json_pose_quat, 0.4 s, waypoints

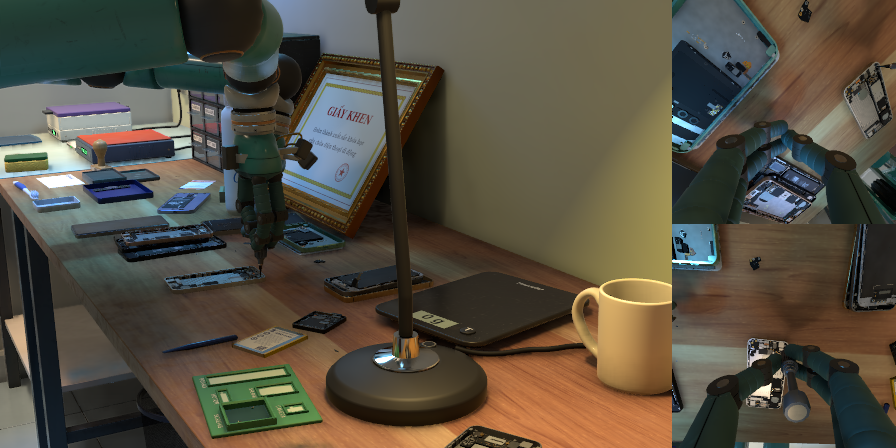R 518 -105 62, 1 0 -100, 9 -100 0, 3, tips 0 -9 145, 12 9 146, -12 13 145. L 563 42 38, -28 -12 -95, -70 -65 29, 0, tips 0 6 145, 12 -4 146, -12 -3 146. Base. Camera 71 -1256 391, 43 87 -25, 90 -45 -2
{"right": {"position": [0.518, -0.105, 0.062], "rotation": [0.001, 0.999, 0.045, 0.004], "gripper": 0.003, "thumb": [0.000, -0.009, 0.145], "index": [0.012, 0.009, 0.146], "middle": [-0.012, 0.013, 0.145]}, "left": {"position": [0.563, 0.042, 0.038], "rotation": [0.113, 0.903, -0.401, -0.104], "gripper": 0.000, "thumb": [0.000, 0.006, 0.145], "index": [0.012, -0.004, 0.146], "middle": [-0.012, -0.003, 0.146]}, "base": [0.000, 0.000, 0.000]}

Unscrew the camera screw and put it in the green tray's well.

{"right": {"position": [0.518, -0.105, 0.063], "rotation": [0.001, 0.999, 0.046, 0.003], "gripper": 0.000, "thumb": [0.000, 0.007, 0.137], "index": [0.012, 0.002, 0.143], "middle": [-0.012, -0.006, 0.137]}, "left": {"thumb": [0.000, 0.004, 0.144], "index": [0.012, -0.002, 0.145], "middle": [-0.012, -0.002, 0.146]}}
